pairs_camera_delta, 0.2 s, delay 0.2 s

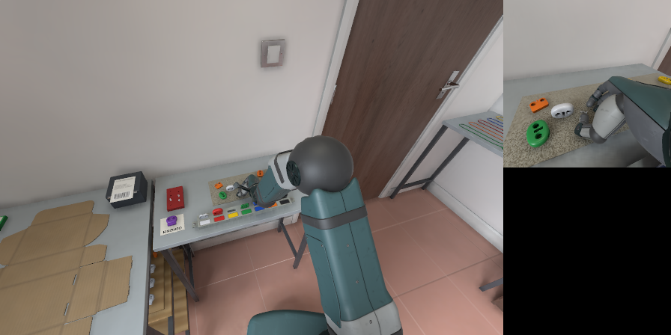R -49 93 887, -59 41 70, 35 -65 67, 9, tips 18 30 106, 18 64 108, 7 43 74. Base. Head 7 44. Camera 683, 0 -72 -69

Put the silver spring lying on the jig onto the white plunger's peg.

position x=-2 y=+0 z=+0 rotation rx=+0.2 ry=-0.4 rz=+0.8 grip=+1 thumb thumb_x=+0 thumb_y=+0 thumb_z=+0 index index_x=+0 index_y=+0 index_z=+0 middle middle_x=+0 middle_y=+0 middle_z=+0
